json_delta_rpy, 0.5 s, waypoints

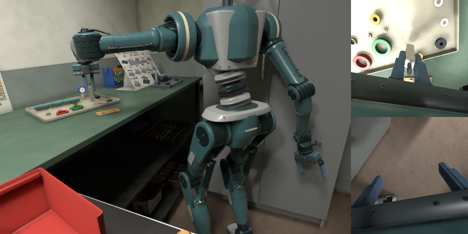R -156 -444 494, -27 -21 -94, -96 -5 29, 110. L 321 557 994, 0 0 -100, -8 -100 0, 17. Base. Camera -726 567 1181, 87 -36 -34, -40 -91 -5

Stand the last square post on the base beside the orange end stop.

{"left": {"position": {"x": 107.0, "y": -144.7, "z": 40.6}, "rotation": {"roll": 0.3, "pitch": -0.1, "yaw": -10.4}, "grip": 0.08}, "base": {"forward": -0.1, "left": 0.0, "turn_left": 0.0}}
